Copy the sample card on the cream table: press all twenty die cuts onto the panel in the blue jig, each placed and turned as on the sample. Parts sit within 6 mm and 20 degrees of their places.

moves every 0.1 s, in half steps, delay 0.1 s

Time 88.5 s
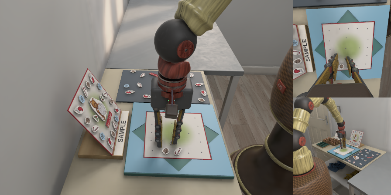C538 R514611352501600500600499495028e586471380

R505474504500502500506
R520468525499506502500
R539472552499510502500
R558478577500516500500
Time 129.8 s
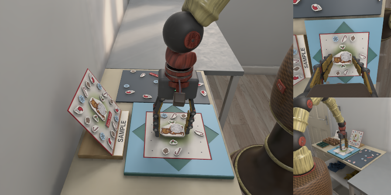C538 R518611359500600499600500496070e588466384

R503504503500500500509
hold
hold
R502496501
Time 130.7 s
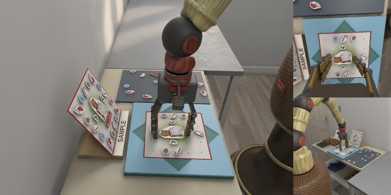C538 R518613359500600500600500496079e587468384

R499482502
R481480505
R460488510
R448496512
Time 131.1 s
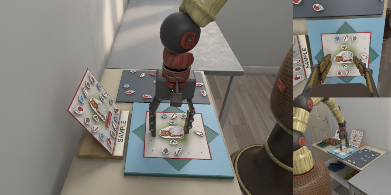C538 R516610360500600500600500496079e587467384

R451504510
R469510507
R490512503
R504508501
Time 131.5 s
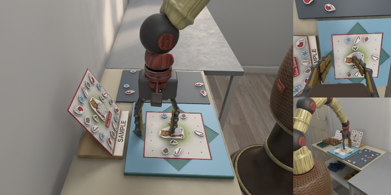C538 R507612361501600500600499496080e582473385

hold
hold
hold
R502488501
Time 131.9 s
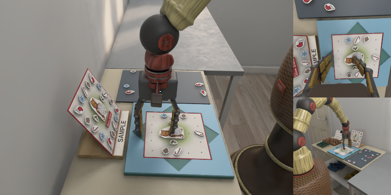C538 R507612361501600499600499496080e582473385

R502472505499502502460
R499468530499504502460
R498474559499508502460
R495482588499512502500
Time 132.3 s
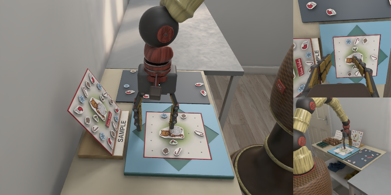C538 R506608365500600499600500494079e583470387

R489482603500514500500
R487484609500514500460
R488490610501514498462
R488492610502514501500
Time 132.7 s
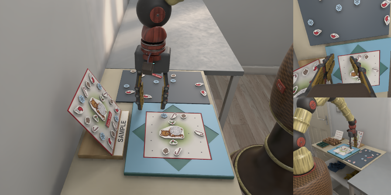C538 R504606386500600498599500484052e583467398

R488494610502514501500
R488496610502514501500
R488500610501514498500
R488504610501514498500
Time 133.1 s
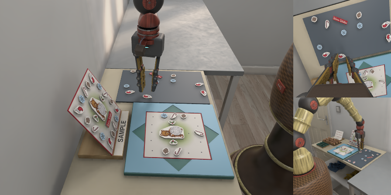C538 R501605408500600499597500474027e582467410

R488506610502514501500
R488510610502514501500
R490510606502514501500
R493512583502510501500
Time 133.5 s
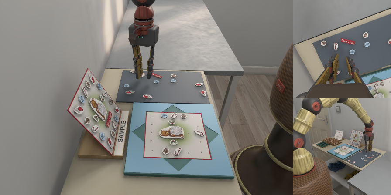C538 R499608430501600499594499465027e579470421

R496506554
R501502524
hold
hold
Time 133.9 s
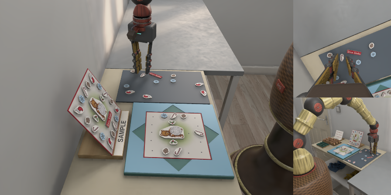C538 R498610440500600499592499462027e578473428

hold
hold
hold
R502508501
R502518501
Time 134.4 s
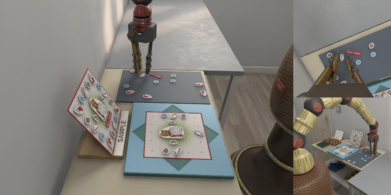C538 R498610440500600500592500462027e578473428

R502522501500502500500
R499514502500502500483
R502506501
hold
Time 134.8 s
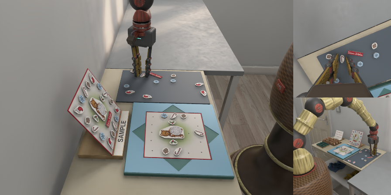C538 R497614440501600500592499461027e577476428

hold
hold
hold
R502498501
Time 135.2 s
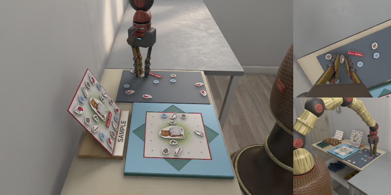C538 R498614440501600500592499461015e577476428

hold
hold
R502480501499500502495
R503464497499496502500
R504462474499484502500
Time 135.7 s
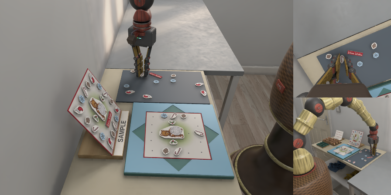C538 R497612440500600499592500461014e577476428

R507474445500470500500
R510484416501456498500
R509482398501448498500
R510482390500444500500
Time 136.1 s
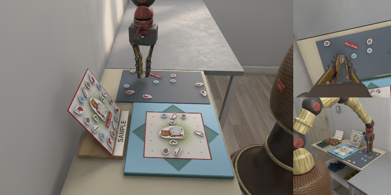C538 R499607428500600500599500484014e579471422

R511484392497442501500
R513490393497442501500
R512492395498444499500
R511496392498444499500
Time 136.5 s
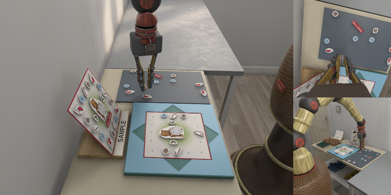C538 R500605405500600500597500525014e581468410

R510498394498442499500
R510502394497442501500
R510504394497444501500
R513506393497444501500
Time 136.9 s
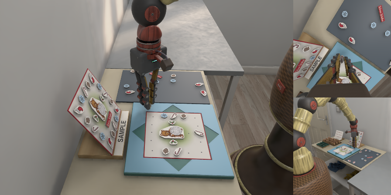C538 R502606383500600500579500562014e582469399

R513508397498446499500
R510508420498460499500
R506506448497478501500
R504500478497492501500
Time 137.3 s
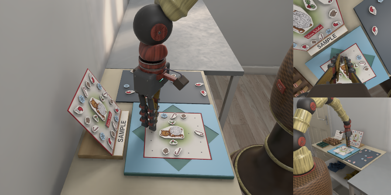C538 R504609362500600499554500584014e582472387

hold
hold
hold
R500506500
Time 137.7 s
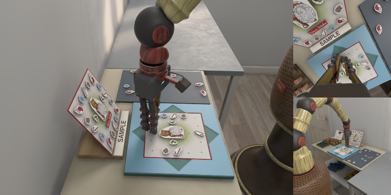C538 R504608362500600499553501585014e582472386

R500512500500502500500
R502514501
R502508501499502502510
R503504503499500502508
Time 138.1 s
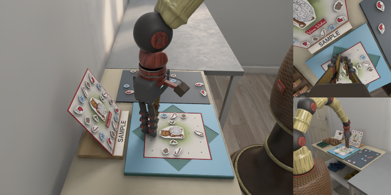C538 R504611361501600499554501584014e581474386

hold
hold
R502496501
hold
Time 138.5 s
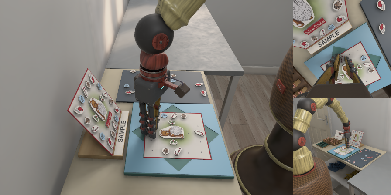C538 R504612362500600499554501584022e581475386

hold
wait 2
R504488501
R500480500
R492482488
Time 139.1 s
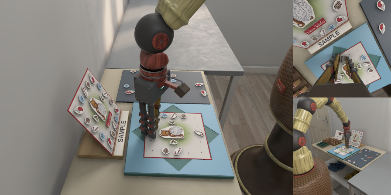C538 R504611361500600499554501584022e581474386

R487494478
R490508481
R497512492
hold
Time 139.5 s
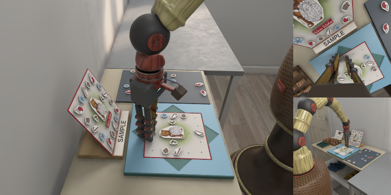C538 R501611358500600499554501584023e580476384

R503504503500500500500
hold
hold
R504488501
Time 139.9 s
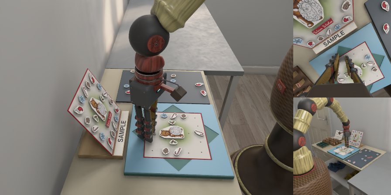C538 R501611358500600499554500584022e580477384

R501474507499498502508
R501466530499488502500
R503470562499476502500
R504478592498464499500
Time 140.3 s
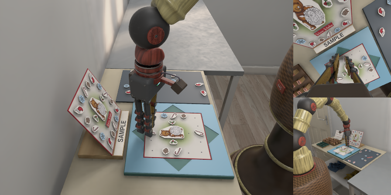C538 R501607362500600499549501587022e581474385

R502482608500456500500
R501490617500452500500
R501500615500450500500
R501510615500450500500
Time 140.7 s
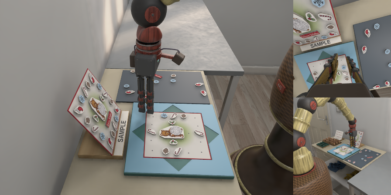C538 R501605383500600498520502598030e582469397

R504516609502454501500
R504516588502468501500
R503512557502482501500
R502506527
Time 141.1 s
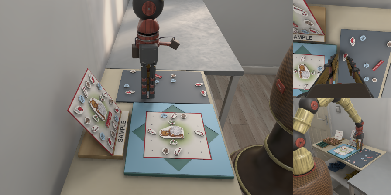C538 R501609403500600498492502600030e581469408

hold
R501496503
hold
hold
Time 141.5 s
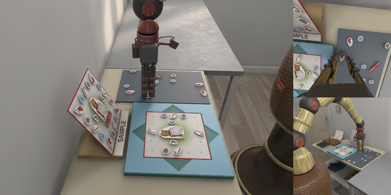C538 R501609405500600499491501600030e580470409

hold
R502508501
R502518501
R502520501
